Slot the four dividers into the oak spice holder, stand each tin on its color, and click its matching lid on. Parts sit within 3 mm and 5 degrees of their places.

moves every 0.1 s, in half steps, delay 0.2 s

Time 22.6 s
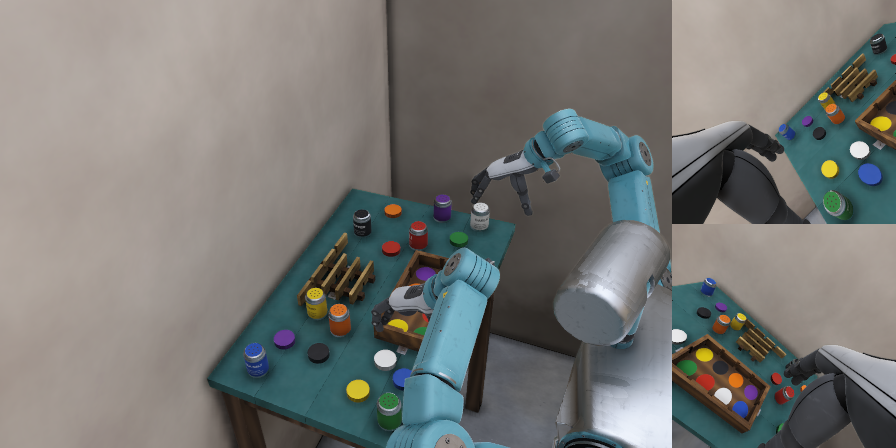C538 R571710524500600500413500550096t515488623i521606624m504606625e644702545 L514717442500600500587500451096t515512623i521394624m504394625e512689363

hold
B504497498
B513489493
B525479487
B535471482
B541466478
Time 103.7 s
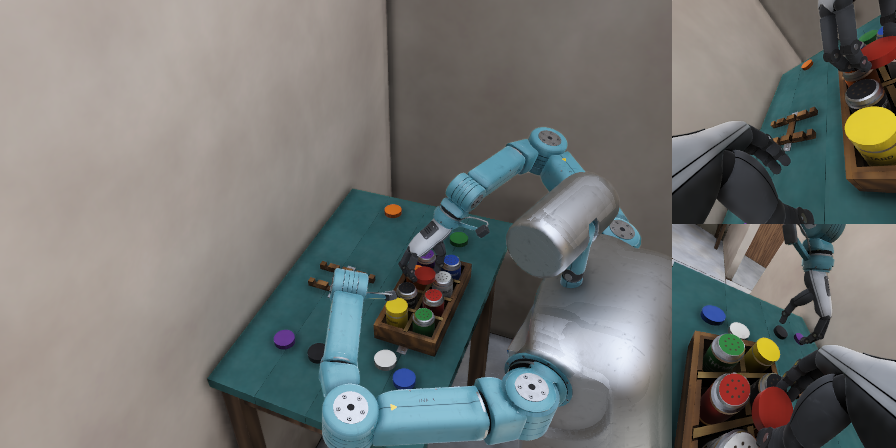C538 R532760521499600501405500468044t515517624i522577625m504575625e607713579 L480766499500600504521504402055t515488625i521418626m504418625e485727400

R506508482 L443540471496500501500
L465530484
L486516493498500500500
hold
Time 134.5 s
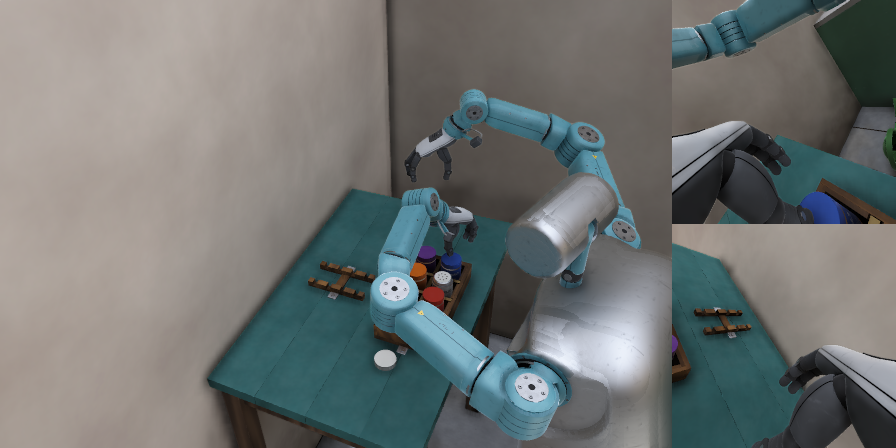C538 R542739597500600500400500507070t515504624i521589626m504590625e632715583 L554758547508600506422510439054t515488625i522419625m504418625e507721465

L428508411497534503500e452516440
L428510409497534503500e459516442
L428510409497534505500e463516441
L426510409497534505500e467516442
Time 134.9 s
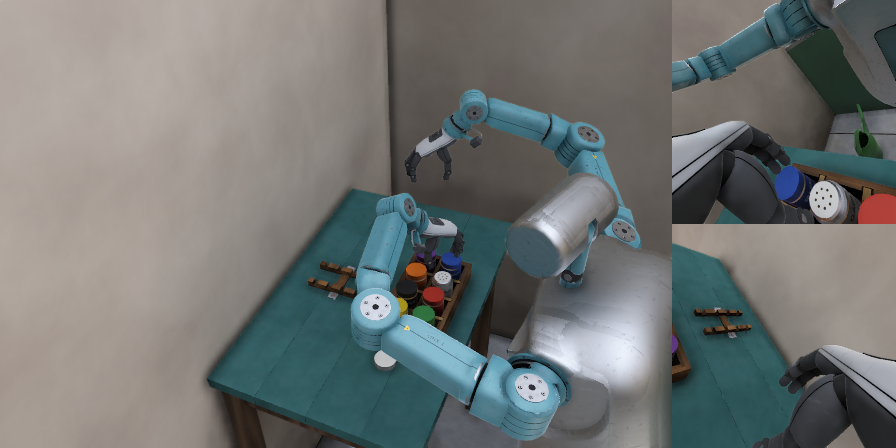C538 R542739597500600500400500507070t515504624i521589626m504590625e632715583 L539755528507600504409507459056t515489624i522418625m504418625e495723450

L426510409497534505500e471514441
L426510409497534505500e474510445
L427510407497534505500e477506442
L428512409497534505500e481502441
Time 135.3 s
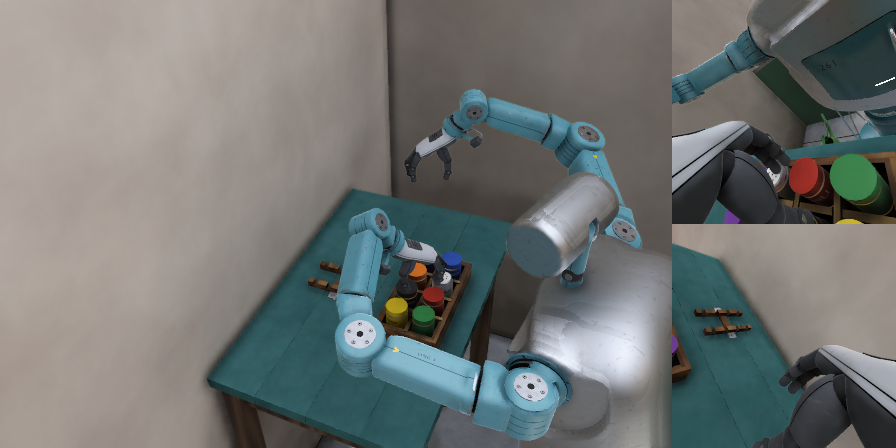C538 R542739597500600500400500507070t515504624i521589626m504590625e632715583 L524757509504600502402504482056t515489624i522418625m504418625e489725437

L431522412499532504500e484504442
L434538417499530504500e486516444
L450564438497524503500e490530459
L468580461499516502500e493538473
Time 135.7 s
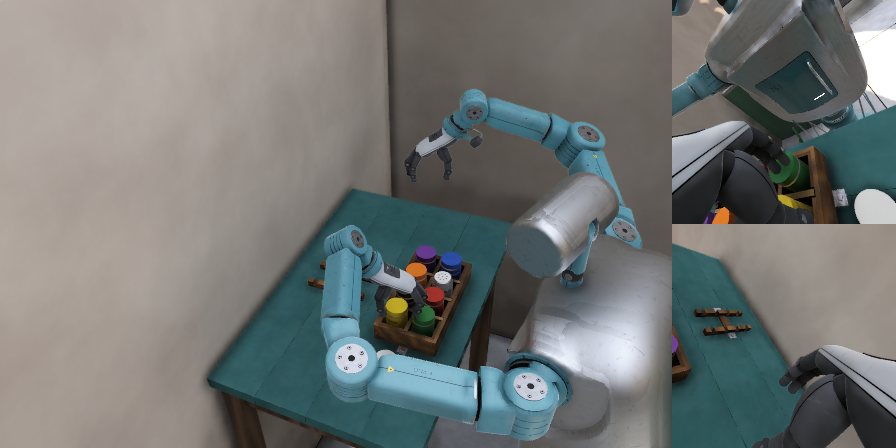C538 R542739597500600500400500507070t515504624i521589626m504590625e632715583 L509761490501600501400501505056t515489624i522418625m504418625e485727425

L485572481e496534484
L494548493
L500524498
hold
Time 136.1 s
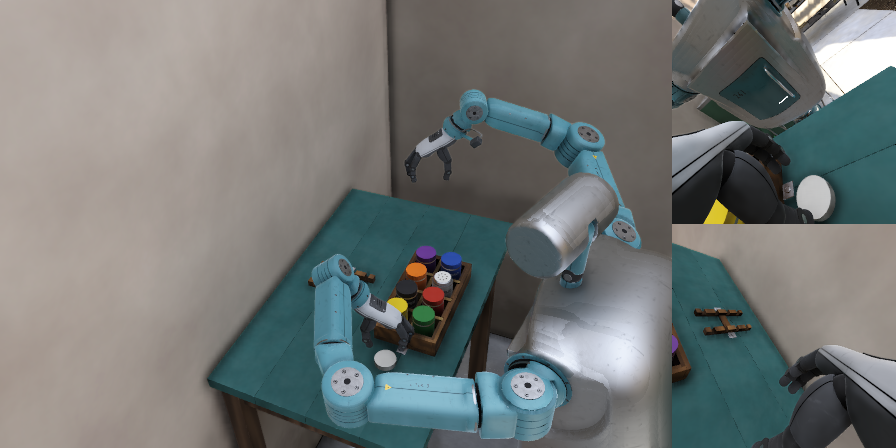C538 R542739597500600500400500507070t515504624i521589626m504590625e632715583 L503775483500600501401500515056t515489624i522418625m504418625e484734421

hold
hold
L500514498
L498528499t500497500i500503500m501503500
L498536499t500494500i500505500m501505500
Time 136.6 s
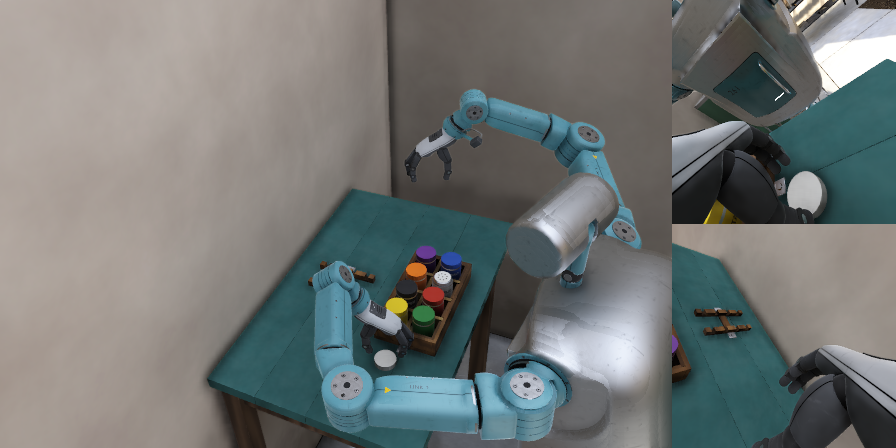C538 R542739597500600500400500507070t515504624i521589626m504590625e632715583 L503777483500600501401500514056t515489624i522418625m504418625e484735420

L500532500
L500520500t500495500i500505500m500505500
Lt500501500i499500500m500505500
L500502500t500498500i500501500m499500500
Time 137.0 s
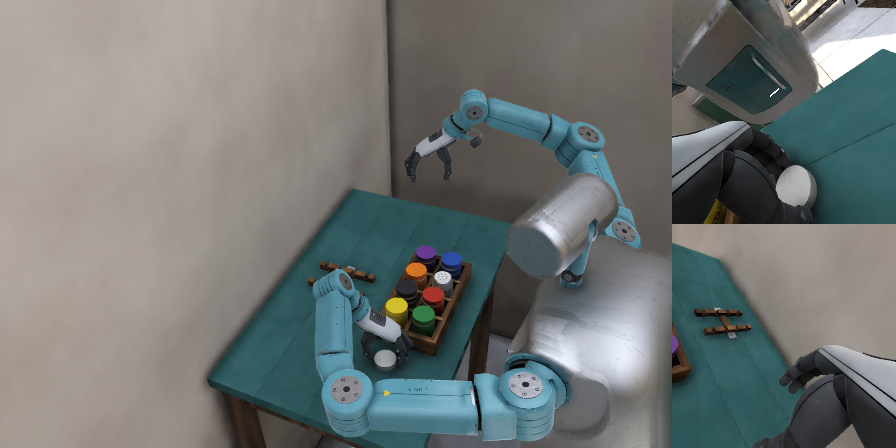C538 R542739597500600500400500507070t515504624i521589626m504590625e632715583 L503783482500600501401500514047t515484624i522422625m504422625e485738420

Lt500492499i500504500m500501500
Lt501486498i500508499m500502499
Lt501486498
Lt501486498i499510498m500505499
L500498500
L500486500
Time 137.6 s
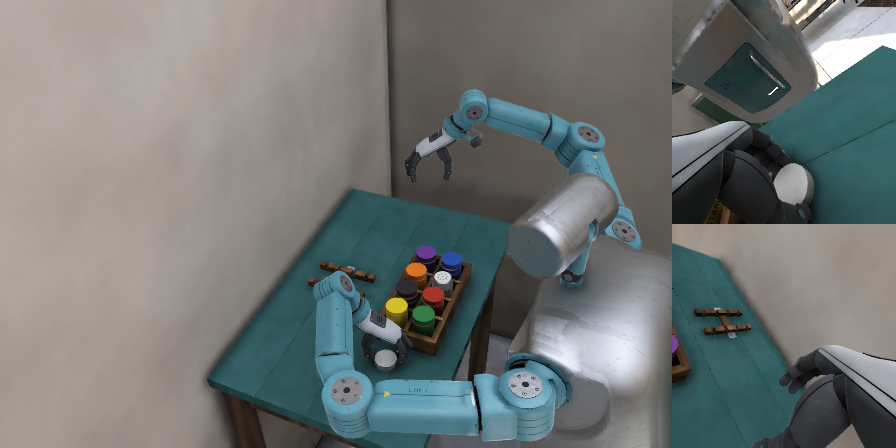C538 R542739597500600500400500507070t515504624i521589626m504590625e632715583 L503784482500600501401500514045t515483624i521423625m504423625e485738420

L500468502
L503442505e500468508
L509422510e501458514
L519412520498498500500e504454526
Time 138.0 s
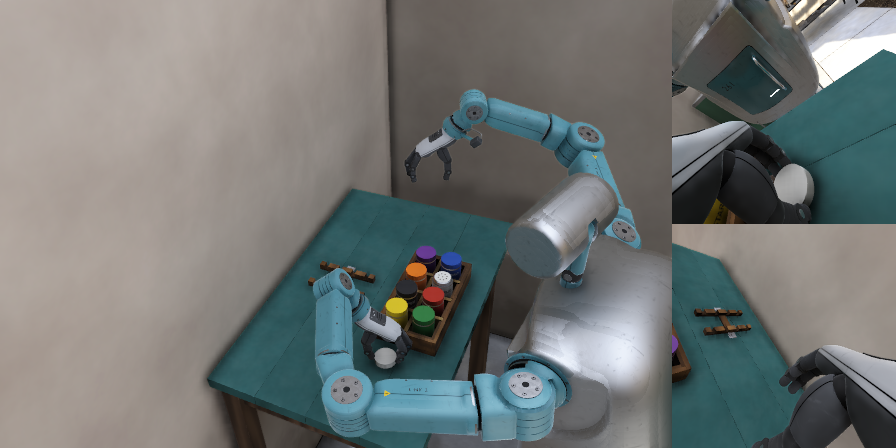C538 R542739597500600500400500507070t515504624i521589626m504590625e632715583 L503779483500600501401500514044t515483624i521424625m504423625e484735421

L531414534498494500500e508458539
L546432552500492500500e513464550
L558456566500490500500e517474560
L564476575500490500500e523482566
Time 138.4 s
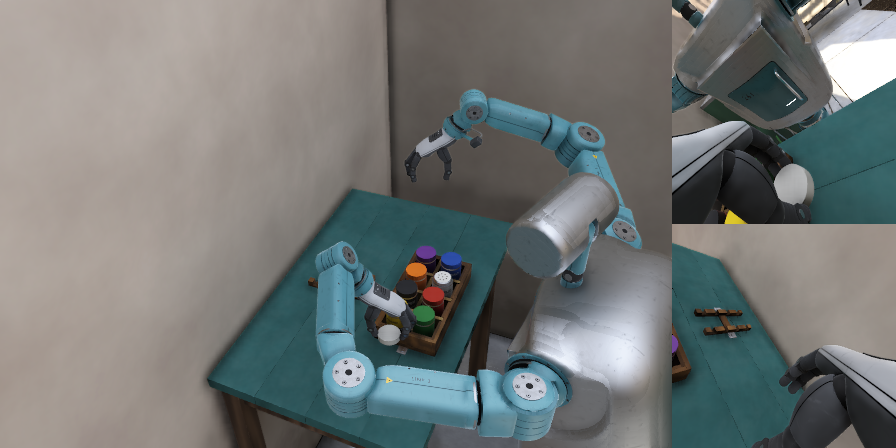C538 R542740597500600501400500507070t515504624i521589626m504590625e632715583 L507764487500600500401500513044t515483624i521424625m504423625e485728425

L567490578500490500500e527488566
L569496580502488500500e529490569
L569498580502488500500e533492568
L567498580502488500500e538494569
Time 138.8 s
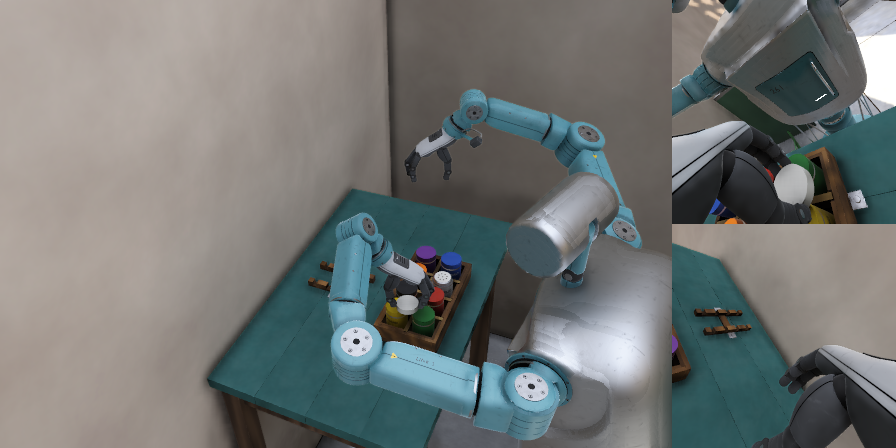C538 R542739597500600501400500507070t515504624i521589626m504590625e632715583 L521757504500600499400500505044t515483624i521424625m504423625e491723442

L567498578500488500500e544494568
L563506571500490500500e545498563
L555514563502492500500e542500551
L538520544502494500500
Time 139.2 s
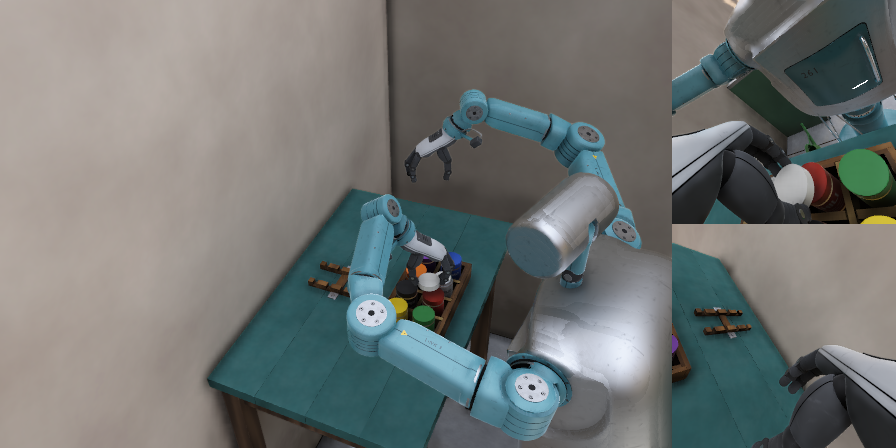C538 R542739597500600501400500507070t515504624i521589626m504590625e632715583 L535757520500600499400500496044t515483624i521424625m504423625e500722457

L520522524
L506516509
hold
hold
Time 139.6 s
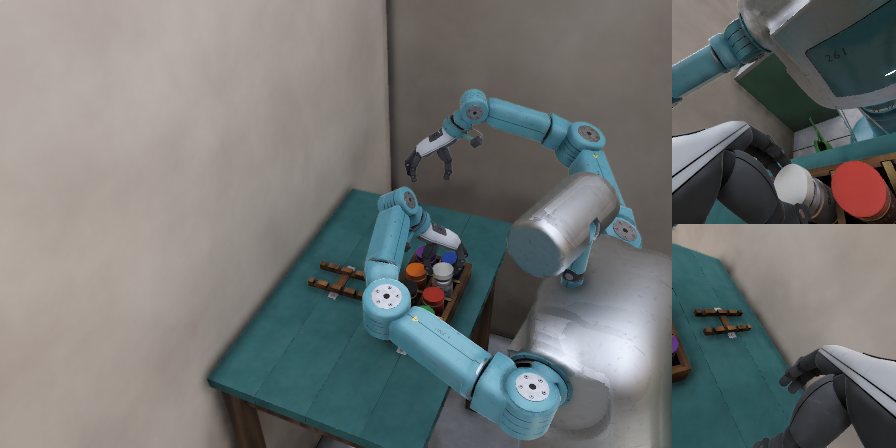C538 R542739597500600501400500507070t515504624i521589626m504590625e632715583 L542761528500600500400500493044t515483624i521424625m504423625e504723462

hold
hold
L500508498502498500500
L500516498504498499500
L498518499504500501500
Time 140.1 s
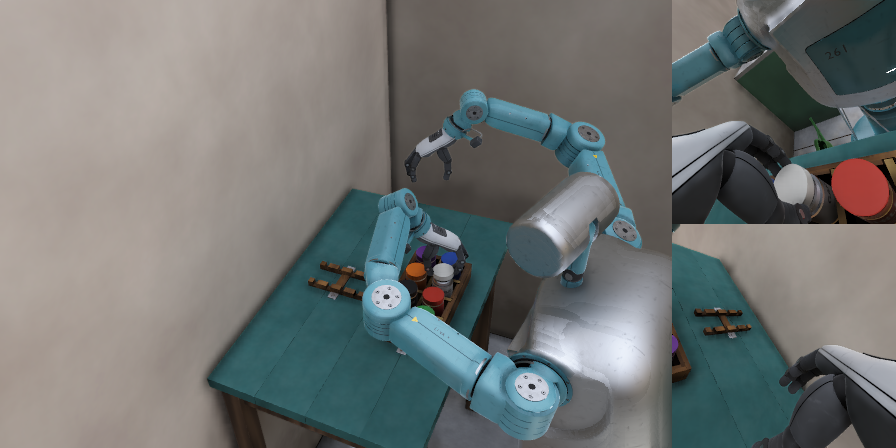C538 R542739597500600500400500507070t515504624i521589626m504590625e632715583 L542761528500600500400500493044t515483624i521424625m504423625e504723462

L498514499
L500510500
L502508500t500490499i500506500m501503500
Lt500496500i500502500m500501500
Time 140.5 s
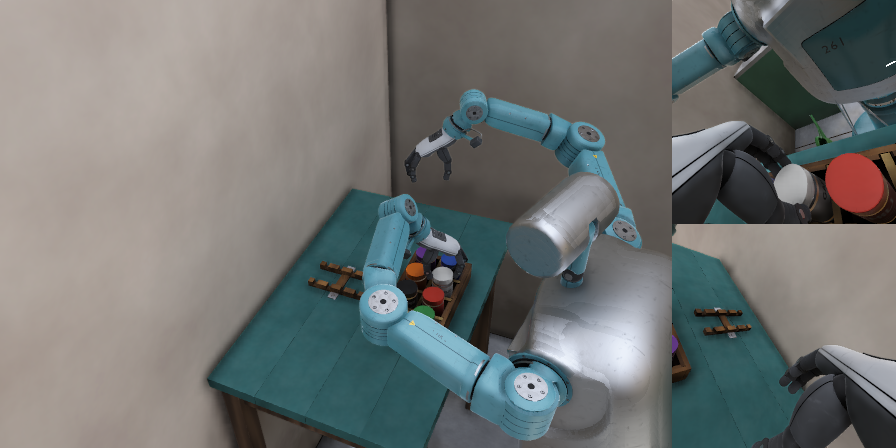C538 R542739597500600500400500507070t515504624i521589626m504590625e632715583 L542764528499600502400500492044t515483624i521424625m504423625e503725461

L500504500t500501500i500499500m500499500
Lt500501500
L500500500t500502500i500498500m500498500
L500488500m500498500
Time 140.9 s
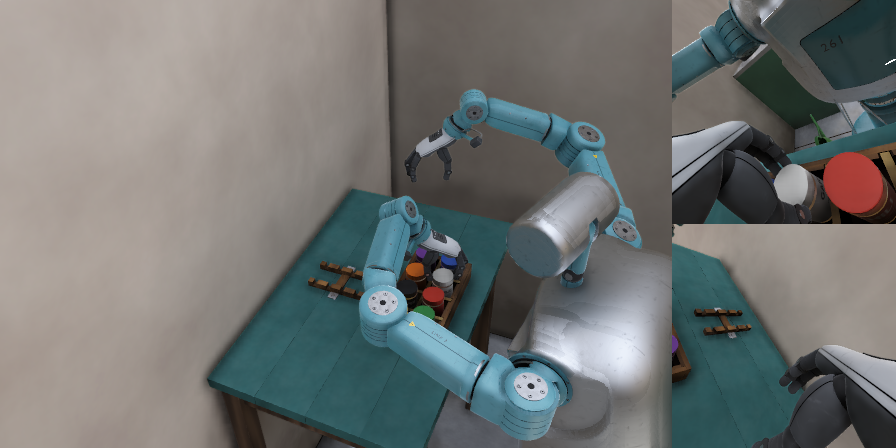C538 R542739597500600500400500507070t515504624i521589626m504590625e632715583 L542765528499600503400500492046t515484624i521423625m504423625e502726461

L502476501500500498500
R500500500 L519470503498500492500
L537474507499500486500e511486510
L541486508499500486500e511484510
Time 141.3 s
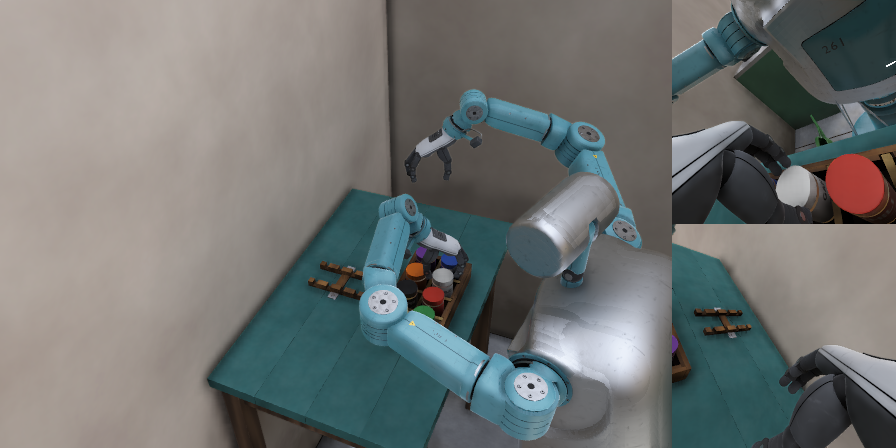C538 R542739597500600500400500507070t515504624i521589626m504590625e632715583 L542762528501600502400501492050t515486624i521421625m504420625e503725461

L532500506499500488500i500499500e509494510
L519512503
L506518500499500496500
L502520500
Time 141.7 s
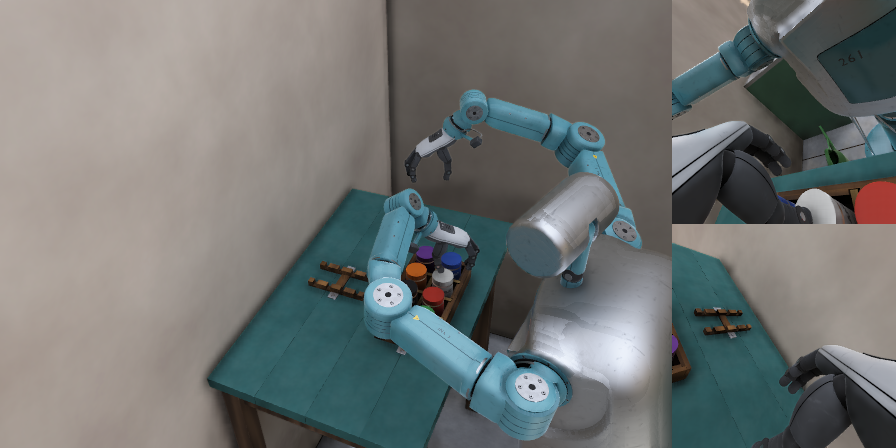C538 R542739597500600500400500507070t515504624i521589626m504590625e632715583 L550760530510600501401510492050t515486624i521421625m504420625e505723463

L500524500t501500500
L500530500
L498536500
L498536500
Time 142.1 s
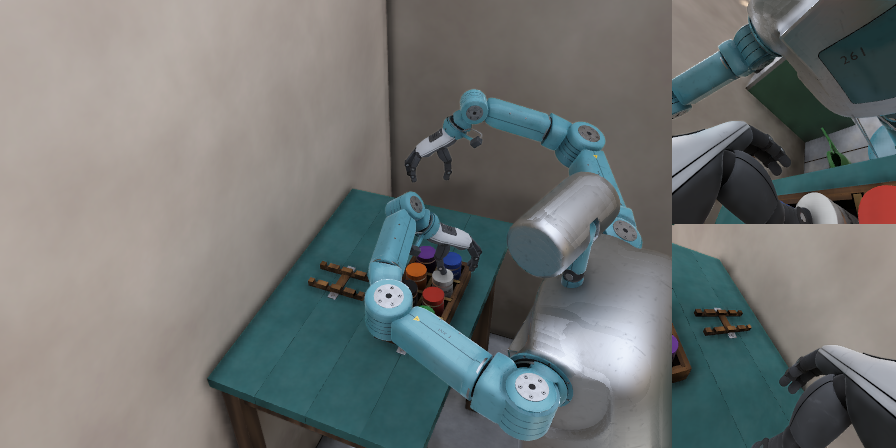C538 R542739596500600501400500507070t515504624i521589626m504590625e632715583 L551761530510599501401510492051t514487624i521420625m504420625e505724463

hold
L498528500
L498522500
L498516500
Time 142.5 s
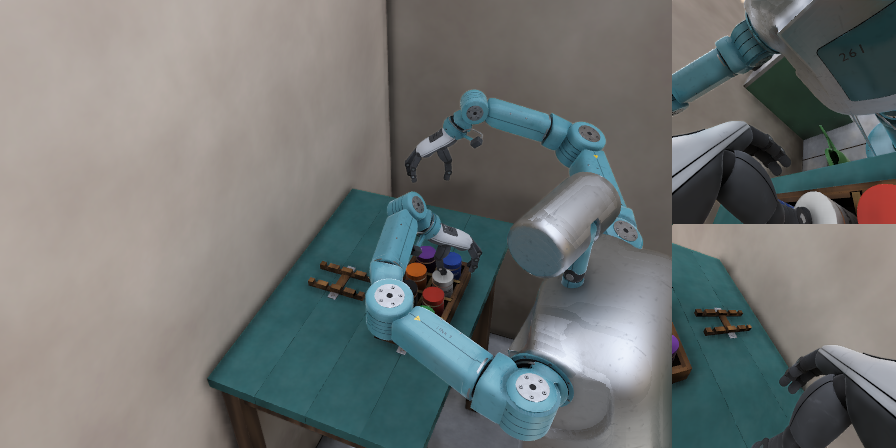C538 R542739596500600501400500507070t515504624i521589626m504590625e632715583 L551762530508600501401508492051t515486624i521420625m504420625e505724463

L500510500t501501502
L500496500
L497476497t501504501i500497500m500497500
L488446486500500500500t501510500i500492500m500491500e495464487
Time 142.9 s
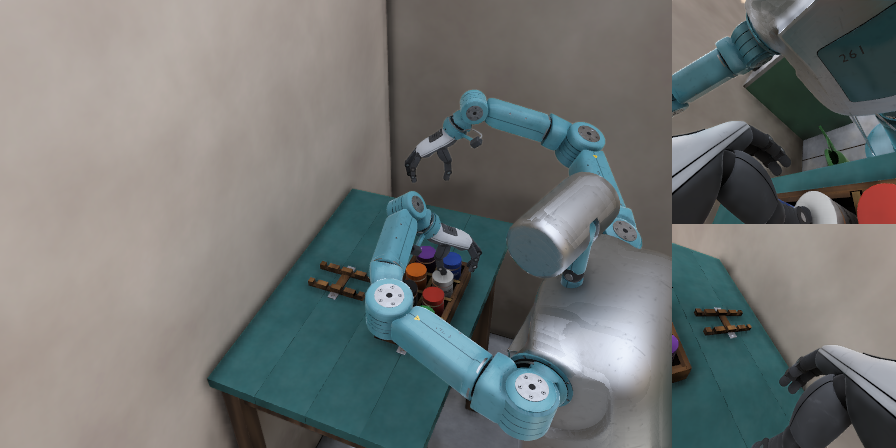C538 R542740597500600501400500507070t515504624i521589626m504590625e632715583 L551762530508600501401508492050t515486624i521420625m504420625e505724463

L481420472501500506500t500509499i500491500m500491500
L476414463500500510500
L473422459499500511500
L477444466498500509500
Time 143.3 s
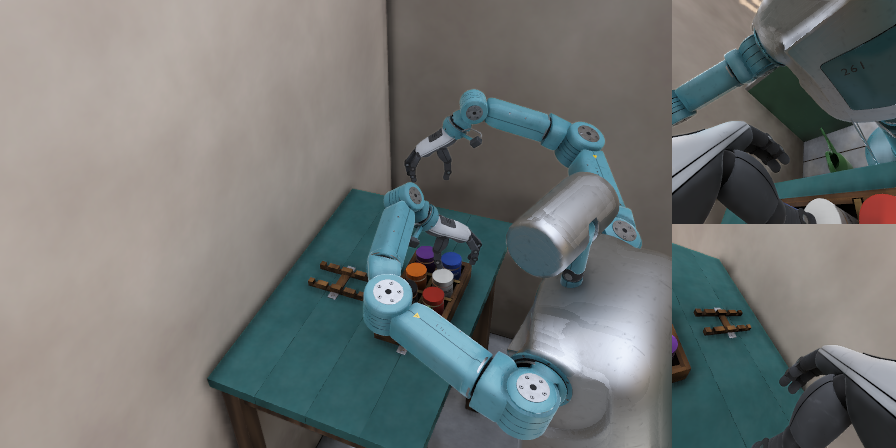C538 R542739597500600500400500507070t515504624i521589626m504590625e632715583 L548752527507600501401507492065t516493625i521414626m504413625e504718461

L484468477498500507500
L491488488499500504500
hold
hold
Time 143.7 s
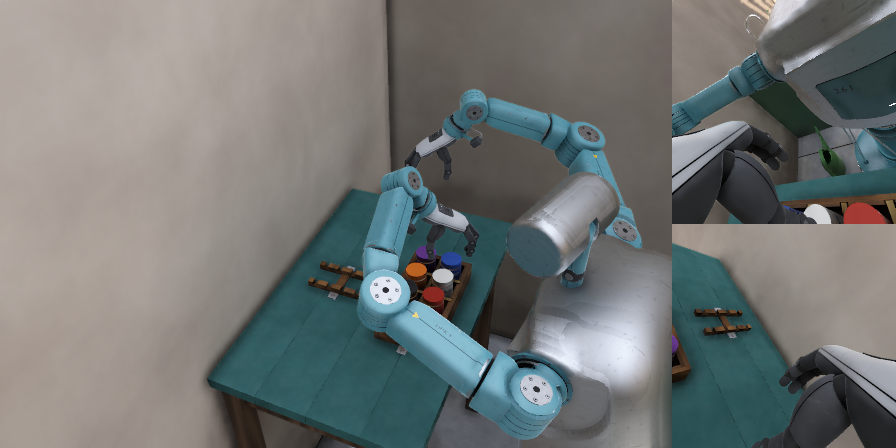C538 R542739597500600500400500507070t515504624i521589626m504590625e632715583 L544739520500600500400500492070t515496624i521411625m504411625e502710456

hold
hold
hold
hold
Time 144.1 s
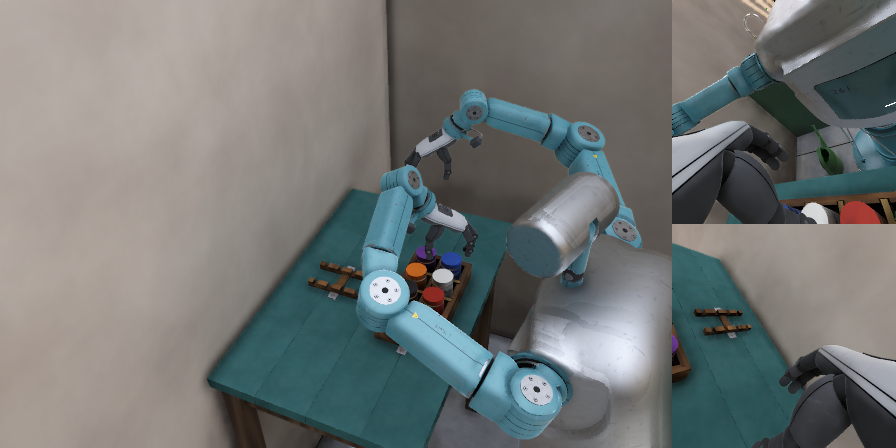C538 R542739597500600500400500507070t515504624i521589626m504590625e632715583 L543739519500600500400500492070t515496624i521411625m504411625e502710455

hold
hold
hold
hold
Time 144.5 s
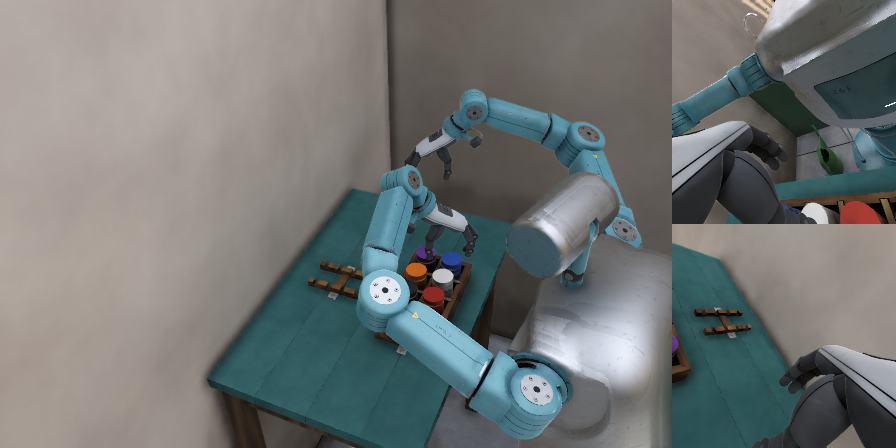C538 R542739597500600500400500507070t515504624i521589626m504590625e632715583 L543739519500600500400500492070t515496624i521411625m504411625e502710455

hold
hold
hold
hold
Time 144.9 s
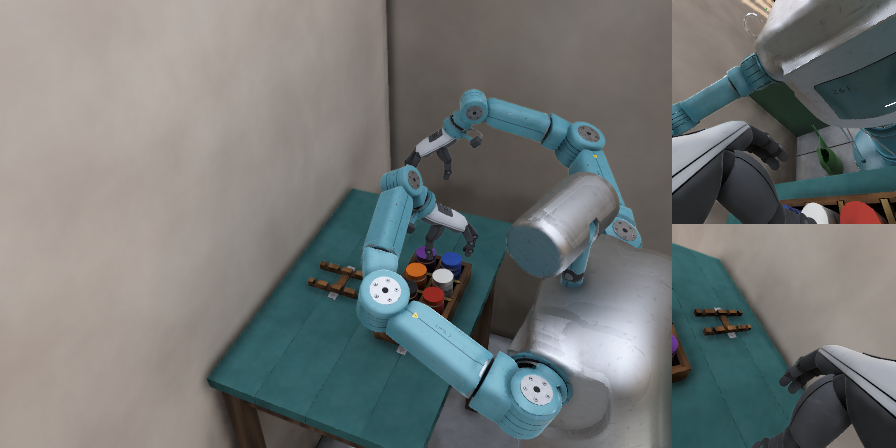C538 R542739597500600500400500507070t515504624i521589626m504590625e632715583 L543739519500600500400500492070t515496624i521411625m504411625e502710455

done
